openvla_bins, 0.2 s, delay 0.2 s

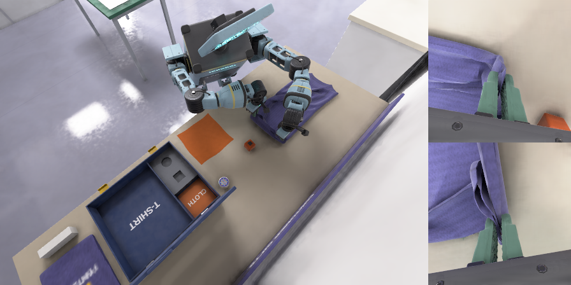R 238 -167 1146, 11 43 89, -72 65 -22, 7. L 376 -27 1070, 12 43 90, -72 66 -22, 7. Base. Camera 1850, -6 -45 -89

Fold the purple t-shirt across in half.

136 114 118 127 129 128 17 136 114 119 126 129 127 18 128 128 128
